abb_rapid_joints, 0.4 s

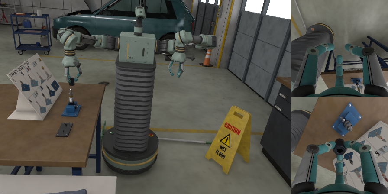R joints 110 49 -103 76 -117 118 -117, 553 -376 188, -1 1 -100, 23 -97 -1, 26, tips 0 -21 146, 19 11 146, -18 11 146. L joints 119 54 -98 114 -110 120 46, 417 271 224, 0 1 -100, 90 45 0, 33, tips 0 24 146, 21 -12 147, -22 -13 147. Torso joints 343. Base. Camera 1850 2 711, -90 5 -42, 2 100 8
T_ROB_R: MoveAbsJ [110.3,48.7,-102.8,75.6,-117.2,118.3,-117.3], vmax, fine, tool0;
T_ROB_R: g_MoveTo 26.5;
T_ROB_R: Set_thumb [0.0,-20.6,146.3];
T_ROB_R: Set_index [18.5,10.7,146.3];
T_ROB_R: Set_middle [-18.5,11.3,145.9];
T_ROB_L: MoveAbsJ [118.7,54.0,-98.2,114.1,-109.7,120.0,45.8], vmax, fine, tool0;
T_ROB_L: g_MoveTo 33.5;
T_ROB_L: Set_thumb [0.0,24.3,146.2];
T_ROB_L: Set_index [21.3,-12.5,146.9];
T_ROB_L: Set_middle [-21.8,-12.7,146.8];
Set_torso [342.6];
Set_base [0.0,0.0,0.0];

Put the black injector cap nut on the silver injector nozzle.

T_ROB_R: MoveAbsJ [111.0,39.0,-107.2,57.6,-113.8,117.4,-149.4], vmax, fine, tool0;
T_ROB_R: g_MoveTo 11.9;
T_ROB_R: Set_thumb [0.0,-7.8,140.9];
T_ROB_R: Set_index [2.6,1.1,138.0];
T_ROB_R: Set_middle [-3.4,2.2,138.0];
T_ROB_L: MoveAbsJ [118.8,54.0,-98.1,114.3,-109.6,120.0,45.9], vmax, fine, tool0;
T_ROB_L: g_MoveTo 33.7;
T_ROB_L: Set_thumb [0.0,24.4,146.1];
T_ROB_L: Set_index [21.2,-12.6,147.0];
T_ROB_L: Set_middle [-22.2,-12.8,146.5];
